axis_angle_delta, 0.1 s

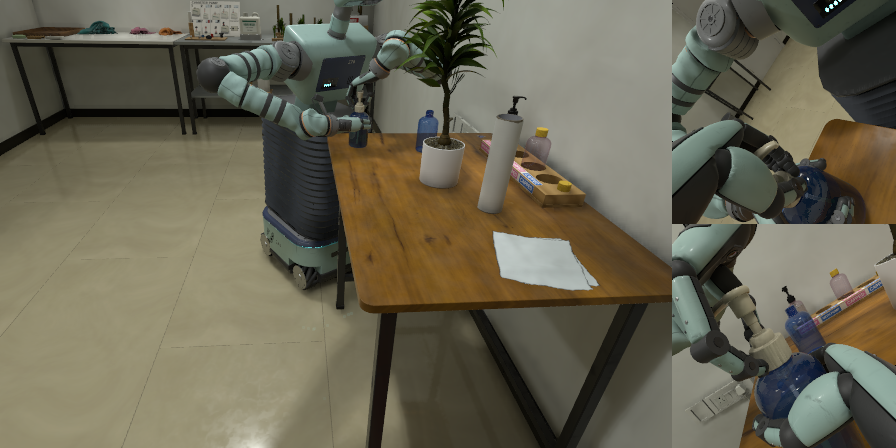R 425 -107 801, -47 86 -20, 87 49 1, 31, tips 18 18 102, 15 63 102, 5 60 106. L 433 -119 853, 0 -1 -100, 81 59 -1, 7, tips 17 -31 102, 19 -45 102, 5 -56 105. Base. Camera 1445 -952 1180, -70 52 -49, 59 81 2

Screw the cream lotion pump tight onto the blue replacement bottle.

right position: -0.2 0.3 -0.6; rotation: -0.83 0.40 0.38 0.6; gripper: 1.6; thumb: 0.2 4.5 -2.3; index: 0.2 -3.0 -0.9; middle: -0.1 -1.9 -0.8
left position: 0.3 -0.2 -0.1; rotation: 0.66 -0.53 -0.53 0.7; gripper: 0.0; thumb: 0.1 -2.7 -1.5; index: -0.1 0.9 -0.3; middle: -0.1 1.9 -0.8
base: 0.0 0.0 0.0
